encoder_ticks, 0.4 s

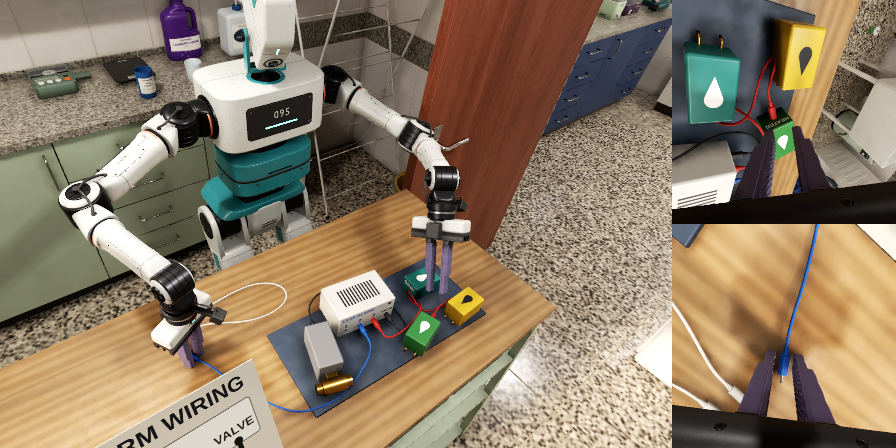R joints 72 65 -73 83 -98 89 -12, 487 -444 12, 0 0 -100, 48 -88 0, 23. L joints 76 22 -62 67 -115 69 142, 703 89 116, 49 -33 -81, 86 30 40, 23. Torso joints 374. Base. Camera 1045 -550 919, -55 48 -68, 60 80 8
2865,2784,1215,2990,937,3064,1916,23,2907,2301,1347,2811,743,2829,3661,23,374,0,0,2048

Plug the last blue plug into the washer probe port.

2863,2783,1214,2989,937,3061,1916,0,2908,2300,1347,2809,744,2829,3661,23,373,0,0,2048
